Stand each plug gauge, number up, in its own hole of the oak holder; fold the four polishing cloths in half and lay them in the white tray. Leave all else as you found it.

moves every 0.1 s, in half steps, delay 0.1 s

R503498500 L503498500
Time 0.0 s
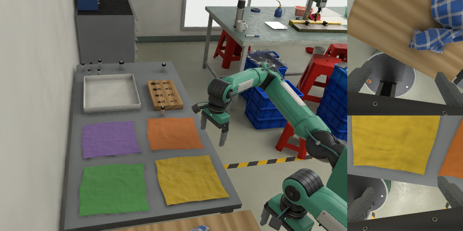C534 R553694493500600499446501584110e617655559 L589694378500600500447500585110e648648307

B500499500
B499496500
B497492500
R503498500 L503498500 B495487500
B494483500
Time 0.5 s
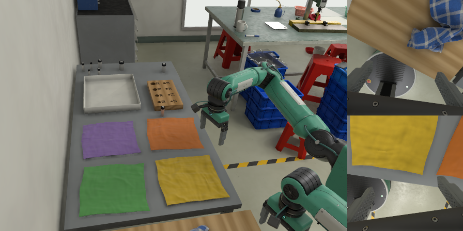C534 R553694495501600499446501584110e617655561 L588694380500600500447500585110e648648309

B493478500
B491474500
B490470500
B489467500
B488463500
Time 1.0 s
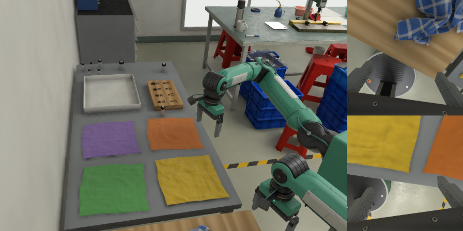C534 R550694508501600499446501584110e614655573 L585694394500600500447500585110e645648321

B486459501
B485456501
B484453500
B483449500
B482445500
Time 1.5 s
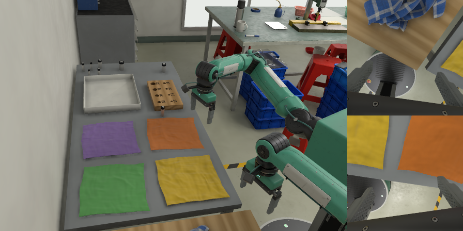C534 R544694531500600499446501584110e609655595 L579694417500600500447500585110e640648344

B481442500
B480440500
B479438501
B478435500
B477433500
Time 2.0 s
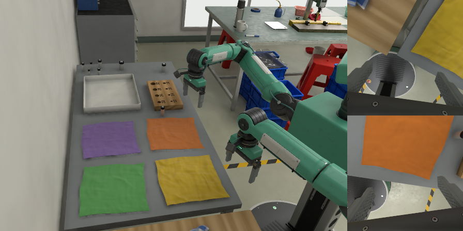C534 R536693563500600499446501584110e601655626 L572694449500600500446500584110e632648375

B477432500
B476430501
B476429501
B475427500
B475426500
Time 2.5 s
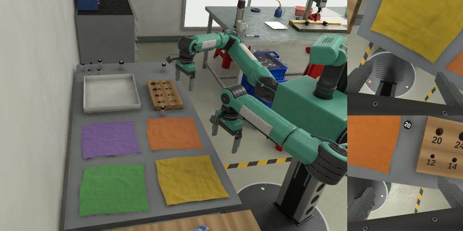C534 R527694600500600499446501584110e592655663 L563694486500600500446500584110e624648412

B475427500
B476427500
B475426500
B475426501
B475426501
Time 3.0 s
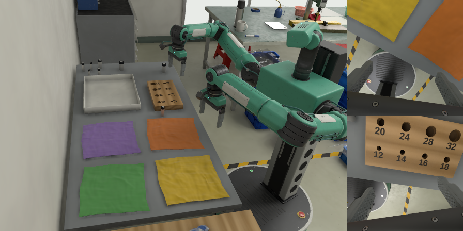C534 R517694640501600499446501584110e582655703 L553694526500600500446500584110e614648451

B476427500
B476427500
B476429500
B476431501
B477432500
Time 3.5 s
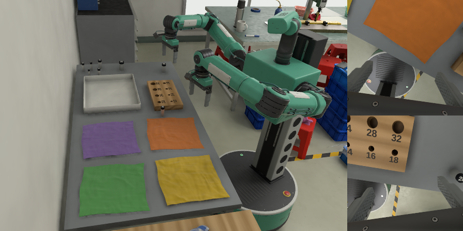C534 R507694679501600499446501584110e572655742 L543694565500600500446500584110e605648491

B478434500
B479435500
B479439501
B480441500
B481443500
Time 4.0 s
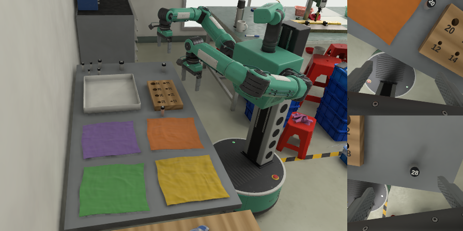C534 R499694713501600499446501584110e563655777 L535694599500600500446500584110e596648526

B482446500
B483450501
B484453501
B486456500
B487460500
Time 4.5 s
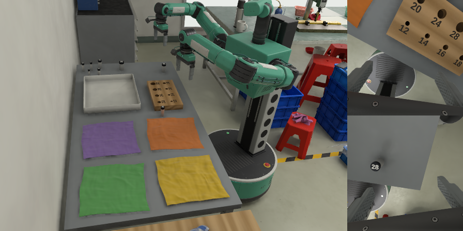C534 R492694741501600499446501584110e556655805 L528694627500600500446500584110e589648554

B488464500
B489468500
B490471500
B491475500
B493480500
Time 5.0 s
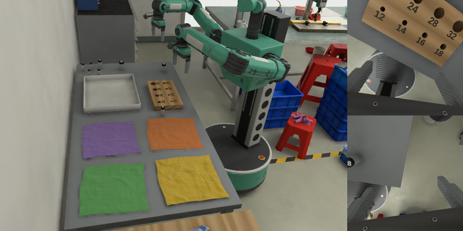C534 R488694759501600499446501584110e551655824 L524694645500600500446500584110e585648573

B494484500
B496488500
B498492500
hold
hold
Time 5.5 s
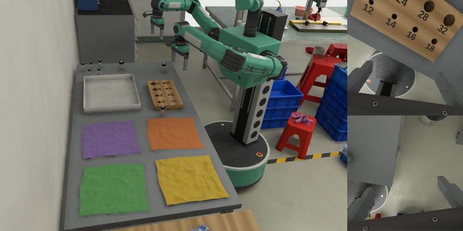C534 R486694766501600499446501584110e549655832 L522694652500600500446500584110e583648581

hold
hold
hold
hold
hold
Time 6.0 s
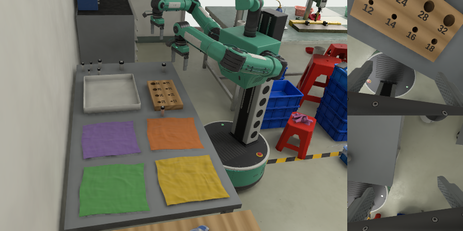C534 R486694766500600499446501584110e549655832 L522694652500600500446500584110e582648581

hold
E507505
E528523
E561550
E594578
E617597
E623602
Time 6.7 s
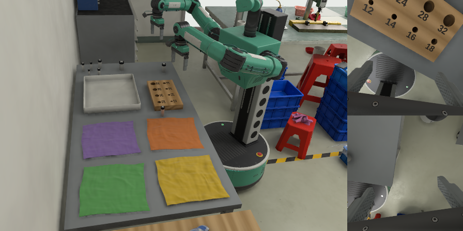C534 R486694766501600499446501584110e549655832 L522694652500600500446500584110e582648581

E611592
E582568
hold
hold
hold
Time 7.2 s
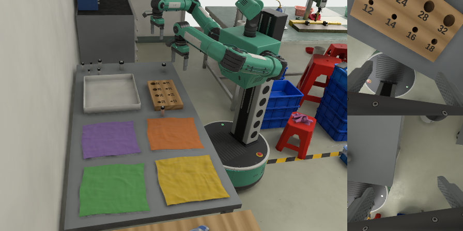C534 R486694766501600499446501584110e549655832 L522694652500600500446500584110e582648581

hold
hold
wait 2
R502494500 L502496500
R502484500e496488499 L502484500e498488502
R504468499e496472499 L504468499e498472502
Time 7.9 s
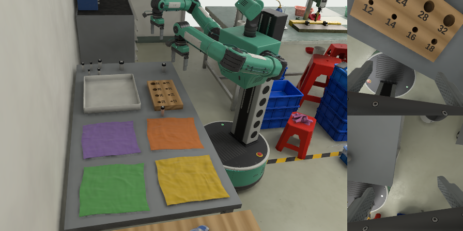C534 R486693766501600499446501584110e549655832 L522694652500600500446500584110e582648581

R504454499e496460499 L504454499e498458502
R504444499e494458497 L504446499e499452504
R502444500e494460497 L502446500e499454504
R502456500e496464499 L502458500e497462504
R502460500e496464499 L502460500e496464501
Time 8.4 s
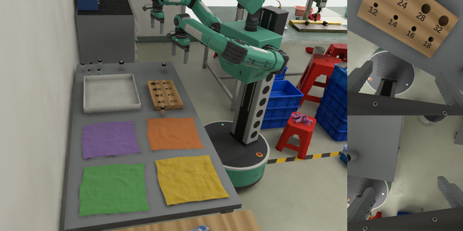C534 R486682766500600499446501584110e549645832 L522682652500600500446500584110e583637581

R504458499e496462499 L502458498e498460502
R504458499e496460499 L504456499e498460502
R504458501e496460499 L504458499e498460502
R504462501e498460500 L504462501e496462501
R502474500e498468500 L502476500e496472499
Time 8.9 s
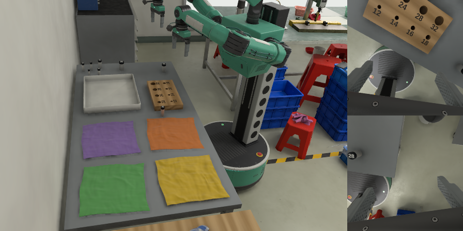C534 R486671766501600499446501584110e549634832 L522672652500600500446500584110e583626581

hold
hold
hold
hold
hold
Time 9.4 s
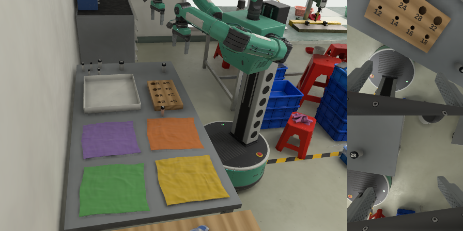C534 R486669766501600499446501584110e549630832 L522669652500600500446500584110e582623581

L516498486
R504498499 L529500467
L546502446
L558504431
L565504424
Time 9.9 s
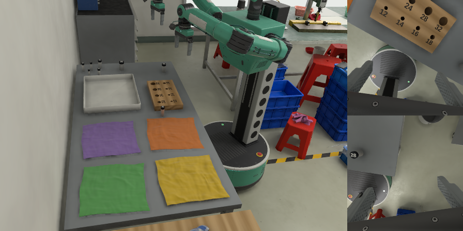C534 R486669766501600499446501584110e549630832 L527670646500600500446500584110e587623575

L565504422
L565504422e575510439
L563504424e578510442
L565502424e580514446
L565504422e581518450
